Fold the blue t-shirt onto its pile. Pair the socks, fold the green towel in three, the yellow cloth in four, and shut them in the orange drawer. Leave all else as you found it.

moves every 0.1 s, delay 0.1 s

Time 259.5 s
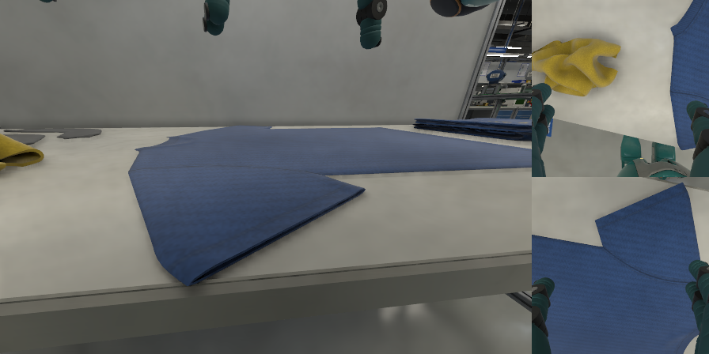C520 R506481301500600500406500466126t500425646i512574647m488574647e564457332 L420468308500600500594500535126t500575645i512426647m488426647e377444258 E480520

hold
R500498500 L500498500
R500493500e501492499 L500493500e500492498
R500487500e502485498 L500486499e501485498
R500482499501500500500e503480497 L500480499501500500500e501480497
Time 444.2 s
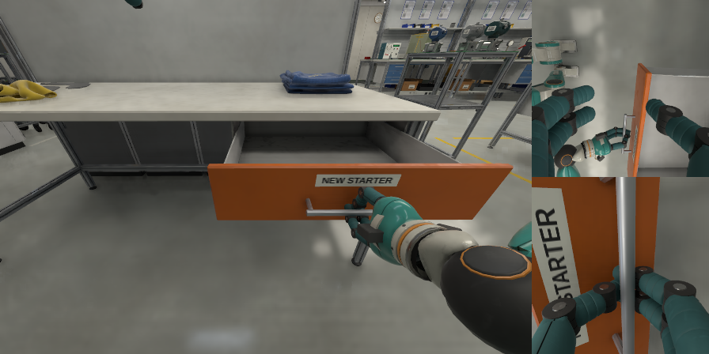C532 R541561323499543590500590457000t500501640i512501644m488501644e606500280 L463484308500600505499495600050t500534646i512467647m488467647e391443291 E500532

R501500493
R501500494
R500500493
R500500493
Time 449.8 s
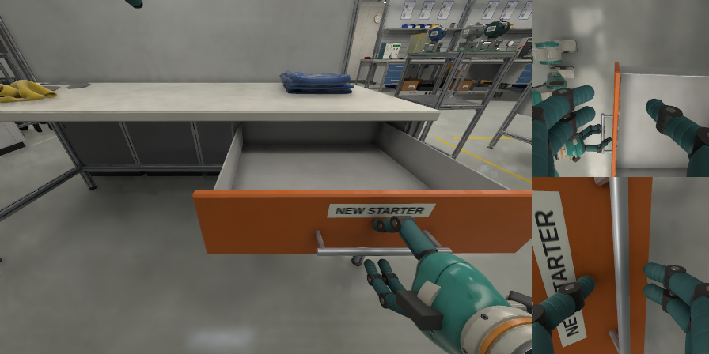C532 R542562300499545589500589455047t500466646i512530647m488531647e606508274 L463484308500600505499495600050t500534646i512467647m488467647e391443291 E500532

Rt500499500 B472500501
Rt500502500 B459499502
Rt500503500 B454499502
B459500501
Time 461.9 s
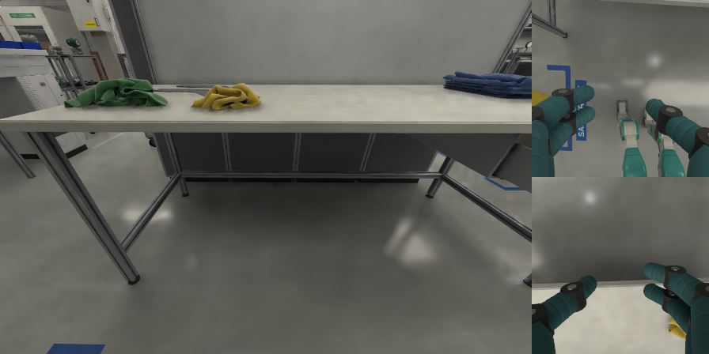C532 R535477322500599517400500500045t500468646i512530647m488531647e603440292 L447477322500598518600500500050t500534646i512467647m488467647e383443283 E500532

B540527500
B545529500
B548531499
B551533499
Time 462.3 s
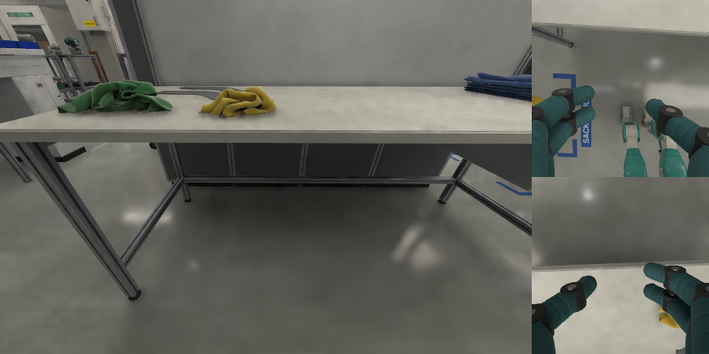C532 R535477322500599517400500500045t500468646i512530647m488531647e605440289 L447477322500598518600500500050t500534646i512467647m488467647e385443281 E500532

B553534499
R499500500 B556536499
B558537499
B558538499
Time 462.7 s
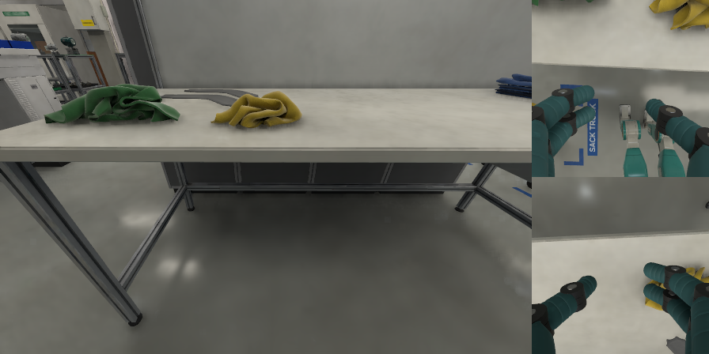C532 R535477322500599517400500500045t500468646i512530647m488531647e603440291 L447477322500598517600500500050t500534646i512467647m488467647e383443283 E500532

B559538499
B559538500
B558537500
B557537499
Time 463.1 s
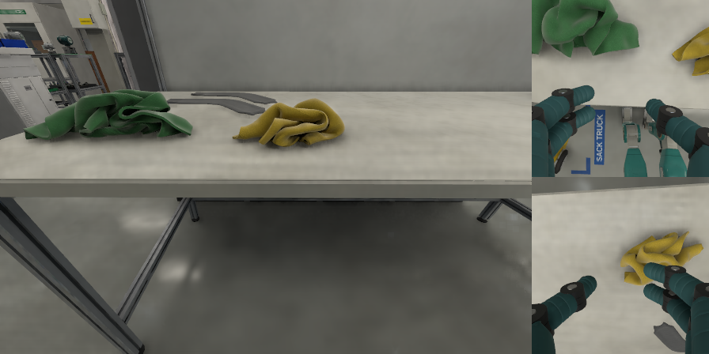C532 R535477322500599517400500500045t500468646i512530647m488531647e605440288 L447477322500598517600500500050t500534646i512467647m488467647e385443280 E500532

B556536499
B553534499
B551533499
B548531499
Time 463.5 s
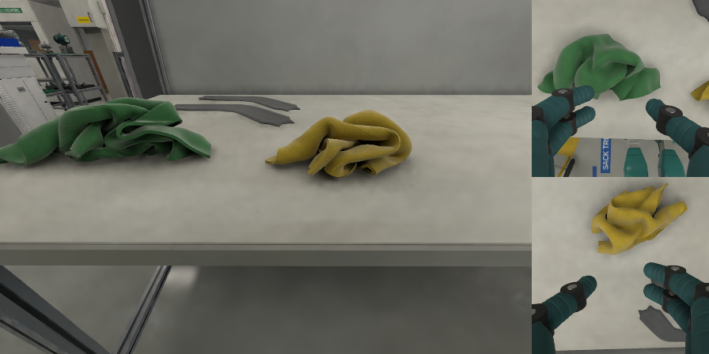C532 R535477322500599517400500500045t500468646i512530647m488531647e603440291 L447477322500598517600500500050t500534646i512467647m488467647e383443283 E500532

B545529500
B540526500
B536523499
B531520499
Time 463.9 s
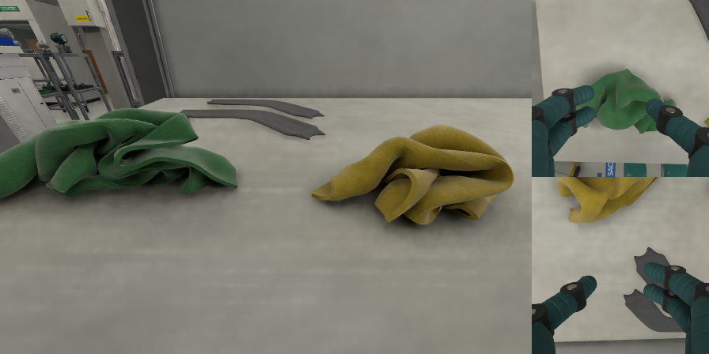C532 R535477322500599517400500500045t500468646i512530647m488531647e604440289 L447477322500599517600500500050t500534646i512467647m488467647e384443281 E500532

B527517500
B521514500
B516511500
B510507500
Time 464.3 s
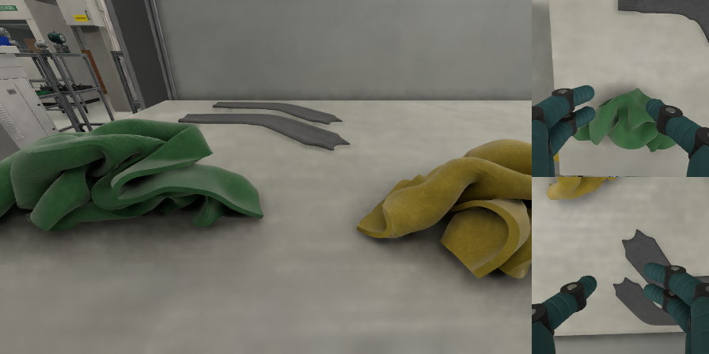C532 R535477322500599517400500500045t500468646i512530647m488531647e603440291 L447477322500599517600500500050t500534646i512467647m488467647e383443283 E500532

B505503500
hold
hold
hold
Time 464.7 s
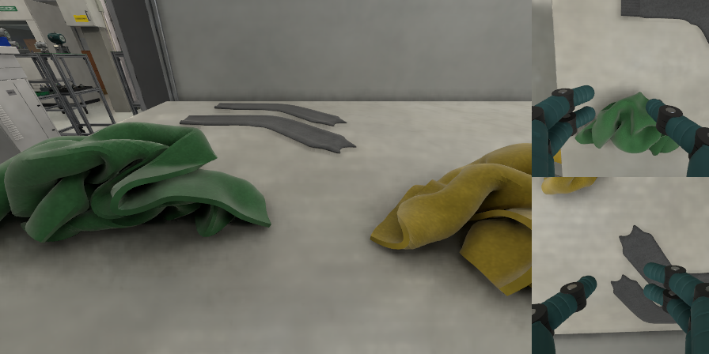C532 R535477322500599517400500500045t500468646i512530647m488531647e603440291 L447477322500598517600500500050t500534646i512467647m488467647e383443283 E500532

hold
hold
B502498493
B507495478
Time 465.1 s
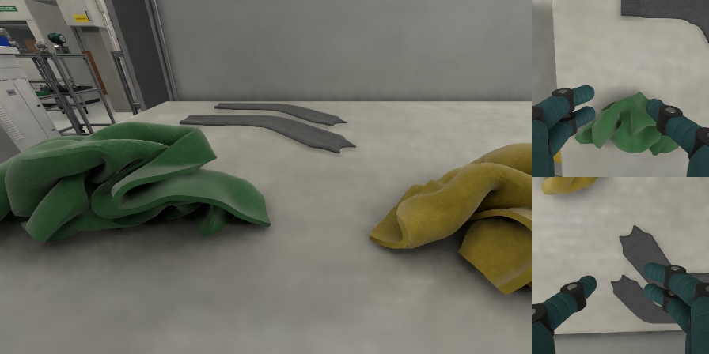C532 R535477322500599517400500500045t500468646i512530647m488531647e603440292 L447477322500598517600500500050t500534646i512467647m488467647e383443283 E500532

B512491460
B516488448
B518487442
B517488445
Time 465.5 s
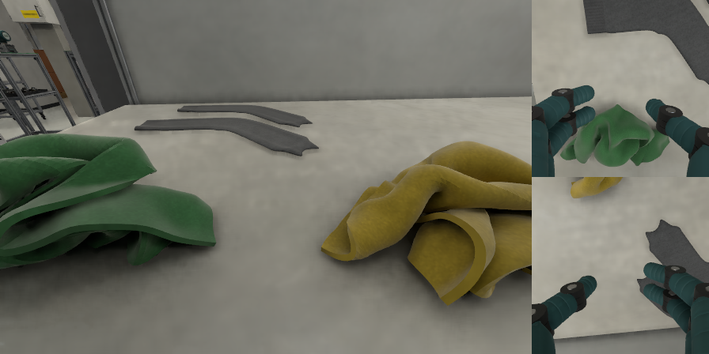C532 R535477322500599517400500500045t500468646i512530647m488531647e600440293 L447477322500598517600500500050t500534646i512467647m488467647e380443279 E500532

B514490455
B509493472
hold
hold
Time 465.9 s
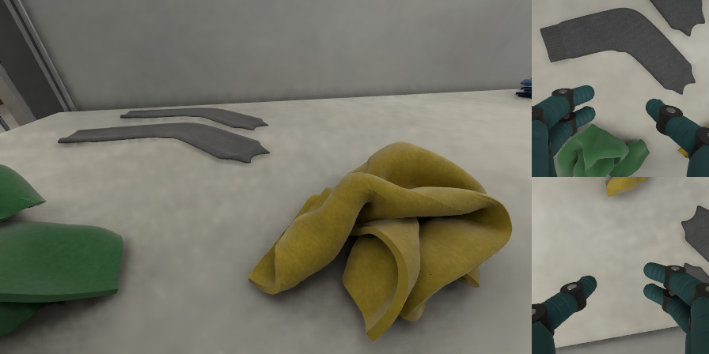C532 R535477322500599517400500500045t500468646i512530647m488531647e602440291 L447477322500599517600500500050t500534646i512467647m488467647e382443282 E500532

hold
hold
hold
hold
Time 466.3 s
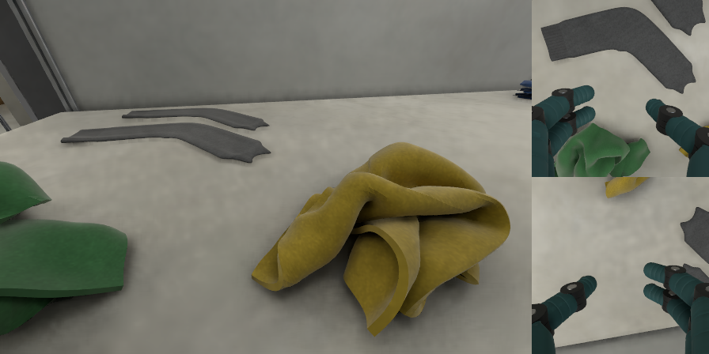C532 R535477322500599517400500500045t500468646i512530647m488531647e603440291 L447477322500598517600500500050t500534646i512467647m488467647e383443283 E500532

hold
R496501502500502500500 L496502503500492499500
R492503505499503501500 L492503507500484498500i500501500
R490504506499504501500 L490504509500481497500
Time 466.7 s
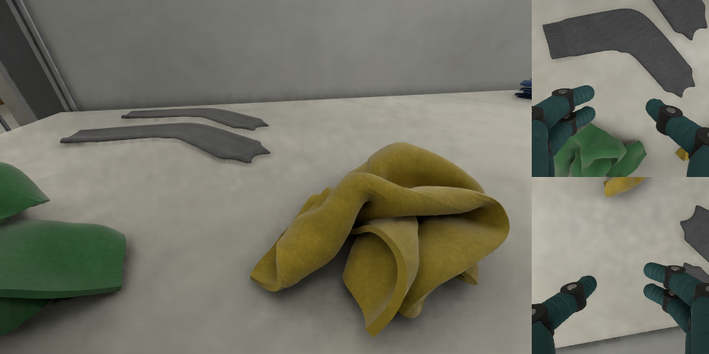C532 R534477322500599517400500502045t500468646i512530647m488531647e602441292 L446477323500598517600499508050t500534646i512467647m488467647e383443283 E500532

R491504506499504501500 L490504509501481497500
R491503505499504501500 L490504508501482497500
R491504505499504500500 L491504508500482497500t500499500
R491504506500504500500 L491504508500481497500
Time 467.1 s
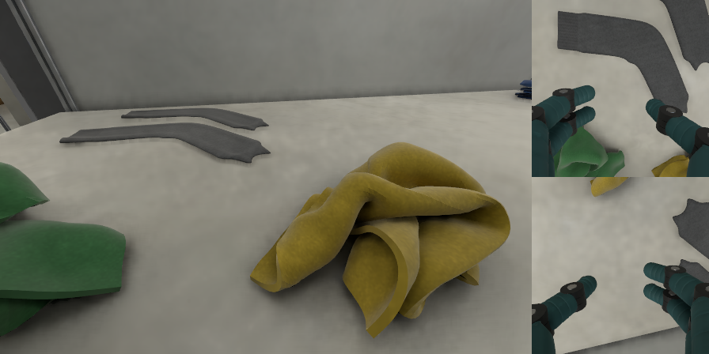C532 R529479325500599515400499508045t500468646i512530647m488531647e598441295 L442479326499598518593494536049t500534646i512468647m488467647e381444281 E500532

R491504507500503501500 L491504508500481497500
R491504506499503501500 L491504508501482497500
R491505506499504501500 L492505508501482498500m500501500
R491504506499504501500 L492505508500482498500
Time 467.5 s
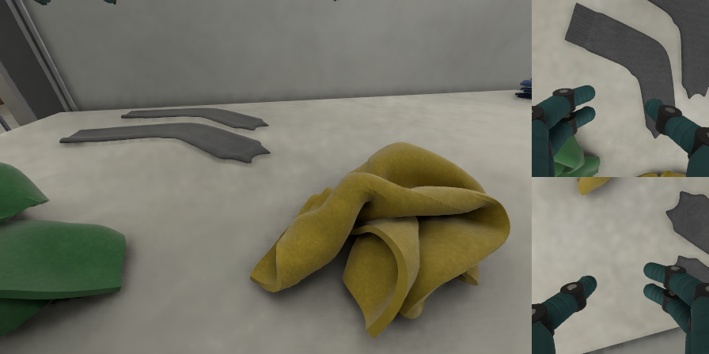C532 R525481327500599513401498513045t500468646i512530647m488531647e594442297 L438481330498598518579490561049t500533646i512468647m488467647e379445280 E500532

R491505506499504501500 L492505509500481497500
R491505506500504501500 L492505509501481497500
R491505506500504501500 L492505508501482497500i500501500
R491505506499503501500 L492505508500482497500e499499498
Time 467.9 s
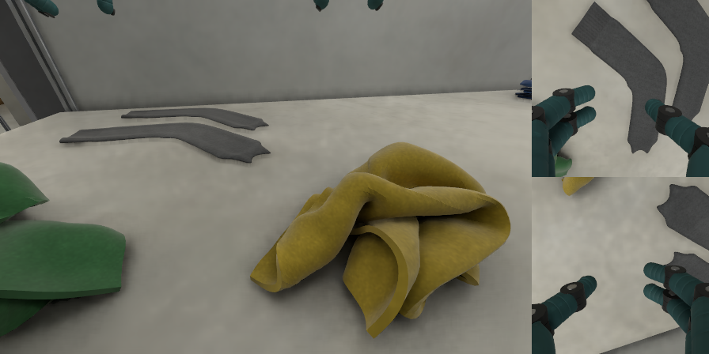C532 R521483330499599512402497520045t500468646i512530647m488531647e589444300 L434484334497598518555486582048t500533646i512468647m488468647e379446280 E500532

R491505506499503500500 L492505509500482497500e500497499
R491505506499504500500 L493504509501481497500
R491505506500504501500 L493504509501481497500t500498500i500501500m500501500
R491506506500504501500 L493506508500482498500t500499500
